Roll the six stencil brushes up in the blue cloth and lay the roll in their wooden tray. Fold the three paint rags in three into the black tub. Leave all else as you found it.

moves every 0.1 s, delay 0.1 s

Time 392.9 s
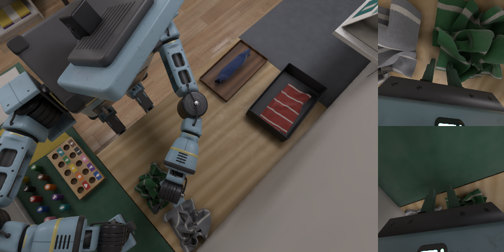C571 R444729226500600500444500583026e373649236 L485750260498600502444497583027e503686333

L500502500500500500497
hold
L500502500500500501497
hold
L500502500500500500497
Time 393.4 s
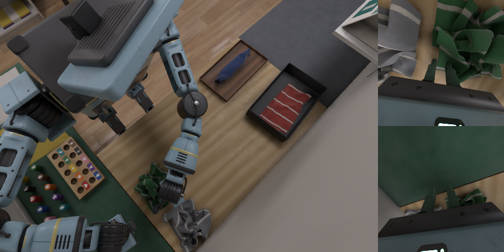C571 R444729226500600500444500583026e373649236 L485750260498600502444497583022e503686333

hold
L500502500500500500497
hold
L500502500500500500497
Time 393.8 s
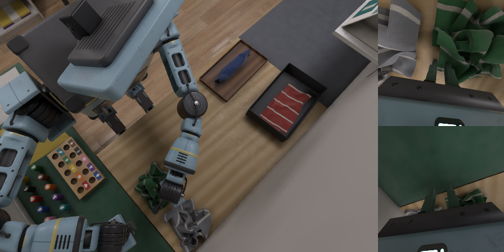C571 R444729226500600500444500583026e373649236 L485750260498600503444496583018e503686333

hold
L501502500500500500497
hold
L500502500500500500497
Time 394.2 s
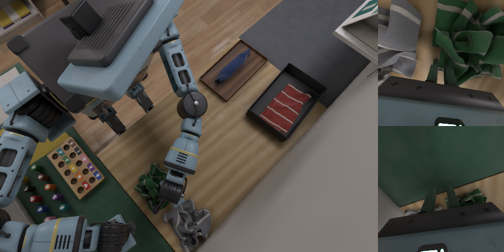C571 R444729226500600500444500583026e373649236 L485750260498600503444496583014e503686333

hold
L500502500500500500497
hold
L500502500500500500497
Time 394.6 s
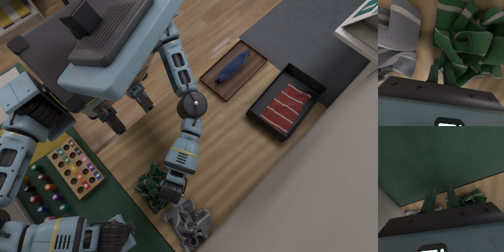C571 R444729226500600500444500583026e373649236 L485750260498600503444497583012e503686333

hold
L500502501500500500497
L500502501500500500506
hold
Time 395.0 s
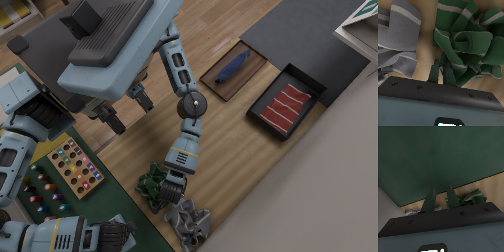C571 R444729226500600500444500583026e373649236 L485750260498600503444497583011e503686333

hold
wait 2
L500502500500500500490
hold
hold
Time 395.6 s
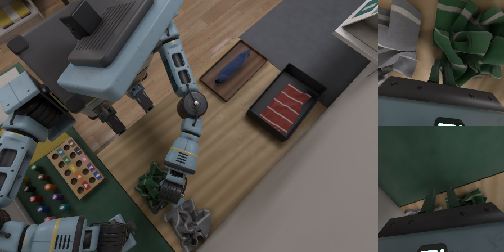C571 R444729226500600500444500583026e373649236 L485750260498600502444497583008e503686333

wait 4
L500503500
hold
hold
hold
L501502501
L501501501
L501500501e502496499
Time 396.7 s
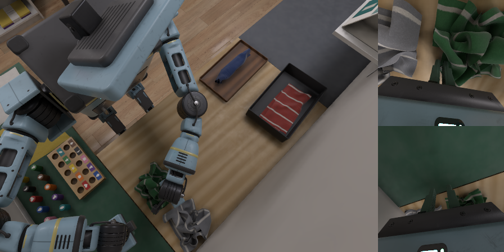C571 R444729226500600500444500583026e373649236 L485749260498600502444497583006e503686333

L501498500
L501495500
L500494501
L501494501499500499500
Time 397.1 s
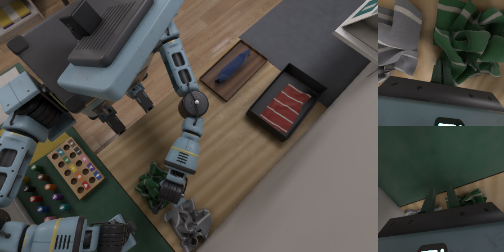C571 R444729226500600500444500583026e373649236 L485748260498600502444497583002e504684333

L501495501
L501497501
L501498500
hold
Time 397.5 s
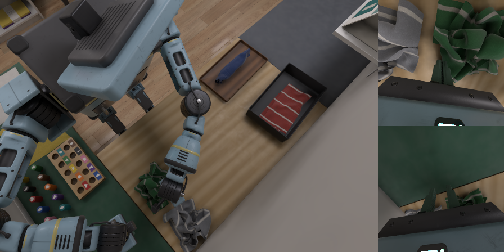C571 R444729226500600500444500583026e373649236 L485746260499600501444498583002e506683334

L500499500
hold
hold
R504502503 L503499503
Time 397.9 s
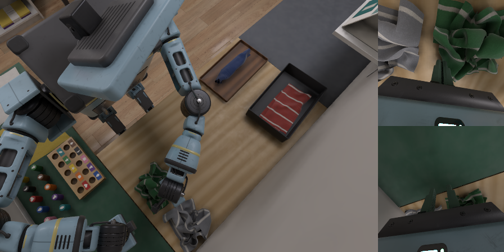C571 R444729226500600500444500583026e373649236 L486745260499600502444498583002e506683334

R508504506 L507497506500499499500
R511506509 L510496508499498499500
R513507511 L511495510499498500500
R515508512 L511496511500498500500
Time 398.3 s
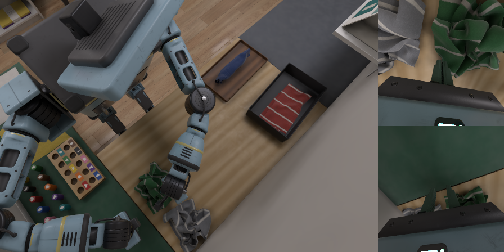C571 R448731229500600500444500583026e376649236 L489744263500600501442499582002e510683336

R515509511 L512497511500497500500
R514510512 L512499511
R514509512 L512500511500498499500
R514509512 L511500511500498499500
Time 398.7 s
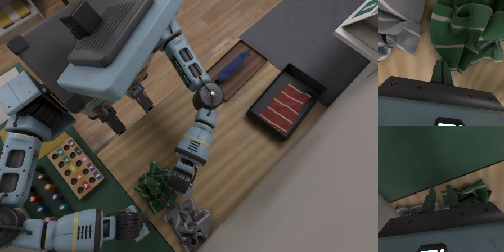C571 R454735234499600500444500583026e383651235 L494743268500600500440500580002e518683340

R514510512501500500500 L511500512500498500500
R514510511e517503501 L511500512500498500500
R513509510e517501502 L511500511500498500500e513498510
R510507509 L508500509501498500500
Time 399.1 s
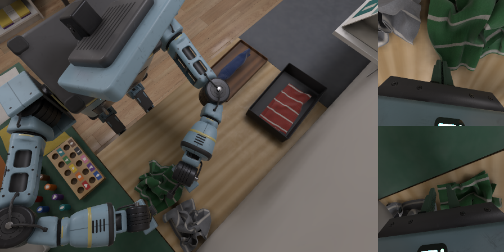C571 R460739238499600501444499583026e391652236 L499743273500600500437500578002e524684345

R507505506 L505499505
R502504503 L502502503
R501501501
R500500500
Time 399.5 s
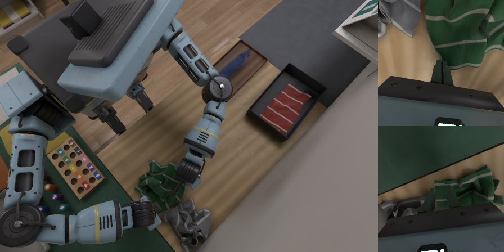C571 R463741241499600501444499583026e395653236 L501743275500600501436500577002e526683347

hold
R500500499501500500497
R502501498501501501500
R503503497500504501500
R504505496500506500500
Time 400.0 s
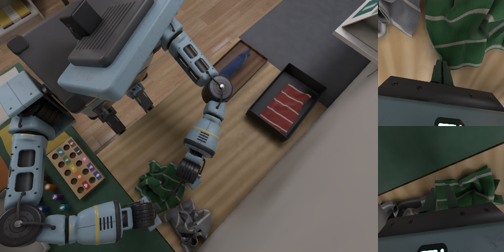C571 R463741240499600502445498583023e395653236 L501743275500600501436500577002e526684347

R505506495500508500500
R505507495500509501500
R504509496501509501500
R502510499501507500500
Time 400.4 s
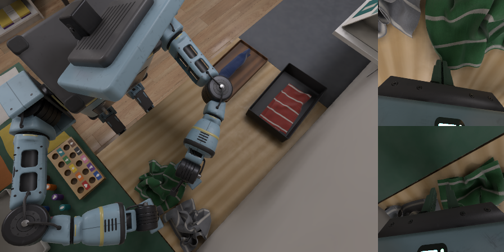C571 R465743238498600502455498589023e398655236 L501743275500600501436500577002e526684347

R500511501500504500500 L500500500499499500500
R499510503
R498508504 L500500500500500500500
R499506503
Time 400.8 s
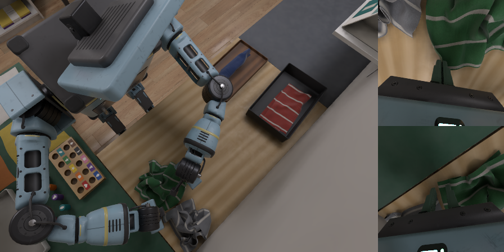C571 R465748238498600503461497592023e399658237 L501743275500600500435500576002e527684348

R499505501
R500503500
hold
hold
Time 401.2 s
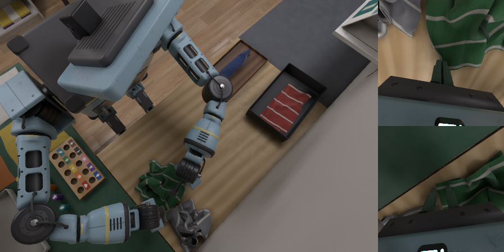C571 R465750239498600503461497592023e399659237 L501743275500600500436500577002e526684348

R500502500500500500497 L500500500
hold
R500502499500500500497
hold
R500502499499500500497
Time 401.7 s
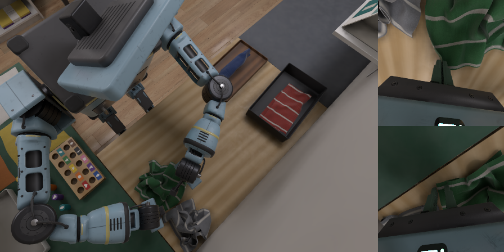C571 R465750239498600503461496592018e400659237 L501743275500600500436500577002e526684348

hold
R500502500500500500497
hold
R500502499500500500497
